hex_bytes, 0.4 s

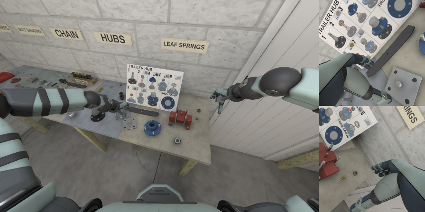R 278 385 355, 0 100 0, 1 0 100, 81, tips 13 -10 103, 18 89 104, 3 90 105, -11 90 102. L -211 525 409, 0 100 0, -24 0 -97, 72, tips 12 3 105, 20 -82 106, 5 -82 105, -8 -34 55. Base. Camera 646, 0 75 67, 100 0 0

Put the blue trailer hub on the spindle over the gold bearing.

800800800800800800000800800800800800800800800800800800800CB07F3873803806A501A4800800800800800800800800800800800800800800800
